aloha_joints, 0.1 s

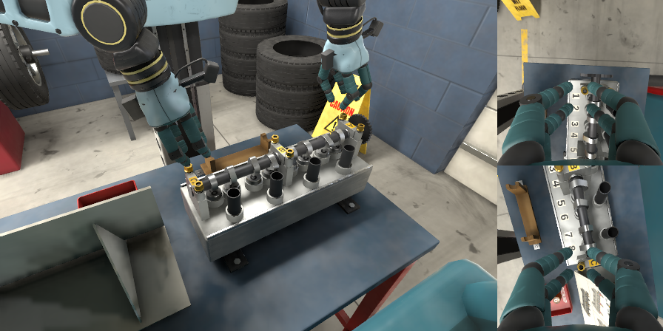R joints 96 51 -107 117 -89 61 -103, 424 -109 220, 6 28 -96, 98 -21 0, 20, tips 19 -18 131, 19 18 131, -19 18 131, -19 -18 131. L joints 75 52 -82 117 -108 105 65, 415 238 227, -1 29 -96, 100 4 0, 20, tips 19 18 131, 19 -18 131, -19 -18 131, -19 18 131. Torso joints 803. Base. Camera 796 -202 509, -66 35 -66, 48 88 0
[1.300, 0.908, -1.435, 2.034, -1.878, 1.841, 1.134, 0.18, 0.019, 0.018, 0.131, 0.019, -0.018, 0.131, -0.019, -0.018, 0.131, -0.019, 0.018, 0.131, 1.668, 0.886, -1.869, 2.048, -1.551, 1.060, -1.798, 0.18, 0.019, -0.018, 0.131, 0.019, 0.018, 0.131, -0.019, 0.018, 0.131, -0.019, -0.018, 0.131, 0.803, 0.000, 0.000, 0.000]

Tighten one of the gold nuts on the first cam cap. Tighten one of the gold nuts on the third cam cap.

[1.310, 0.872, -1.432, 1.895, -1.734, 1.858, 1.625, 0.18, 0.019, 0.018, 0.131, 0.019, -0.018, 0.132, -0.019, -0.018, 0.131, -0.019, 0.018, 0.131, 1.641, 0.872, -1.864, 2.010, -1.513, 1.057, -1.959, 0.18, 0.019, -0.018, 0.131, 0.019, 0.018, 0.131, -0.019, 0.018, 0.131, -0.019, -0.018, 0.131, 0.803, 0.000, 0.000, 0.000]
